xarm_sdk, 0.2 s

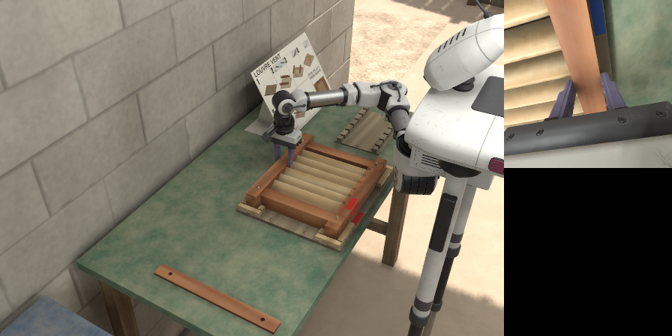R 699 -59 76, 0 0 -100, 100 0 0, 39. Base. Camera -38 1237 1171, 45 -66 -60, -84 -53 -4
arm.set_servo_cartesian([699.3, -59.0, 76.1, -179.9, 0.0, 89.9])
arm.set_gripper_position(304)
base.move(0.0, 0.0, 0.0)

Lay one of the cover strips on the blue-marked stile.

arm.set_servo_cartesian([699.3, -59.0, 75.1, -179.9, 0.0, 89.9])
arm.set_gripper_position(435)
